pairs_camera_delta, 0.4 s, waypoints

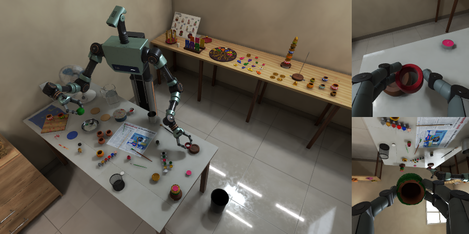R -677 -48 1456, 78 61 10, 41 -63 66, 37, tips 0 -27 146, 12 26 146, -12 27 147. L 89 209 1583, 61 79 0, -76 59 -28, 39, tips 0 29 145, 12 -23 146, -12 -31 147. Base. Camera 1377, -3 -69 -72

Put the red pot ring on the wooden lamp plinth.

R: position x=+0 y=+0 z=+0 rotation rx=+0.1 ry=+0.0 rz=+0.0 grip=-15 thumb thumb_x=+0 thumb_y=+14 thumb_z=-4 index index_x=+0 index_y=-11 index_z=-3 middle middle_x=+0 middle_y=-12 middle_z=-3 | L: position x=+9 y=-21 z=+42 rotation rx=+0.0 ry=-0.4 rz=+0.3 grip=-15 thumb thumb_x=+0 thumb_y=-7 thumb_z=-2 index index_x=+0 index_y=-1 index_z=+0 middle middle_x=+0 middle_y=+11 middle_z=-2 | base forward=+0 left=+0 turn_left=+0.0
